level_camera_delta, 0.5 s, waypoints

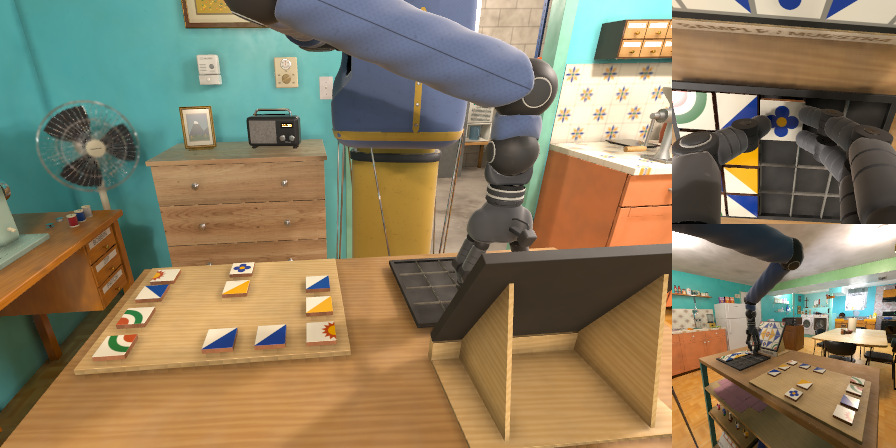R 287 386 587, 1 100 0, -100 1 -9, 28, tips 0 -26 176, 15 25 178, -15 25 178. Camera 1296, -1 39 92, 100 2 0

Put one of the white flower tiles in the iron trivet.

R500512500500500500485t500515495i500489496m500490496
